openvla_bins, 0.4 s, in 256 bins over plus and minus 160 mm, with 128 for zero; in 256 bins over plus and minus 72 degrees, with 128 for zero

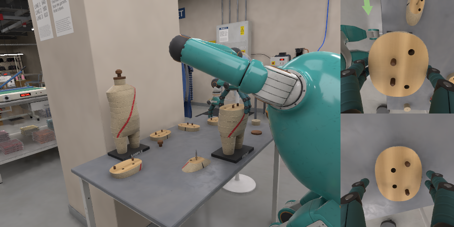R 328 26 1586, 7 97 24, -54 -17 82, 124, tips 0 -71 146, 12 70 147, -12 70 147. L 292 -23 1042, 7 97 24, -72 -11 68, 113, tips 0 66 146, 12 -63 147, -12 -63 147. Base. Camera 1195, -7 -97 -24

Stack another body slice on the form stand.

129 144 132 128 128 128 225 128 130 128 128 125 128 128 124 128 128 127 128 128 128 128 248 128 137 127 128 120 127 128 119 127 128 128 128
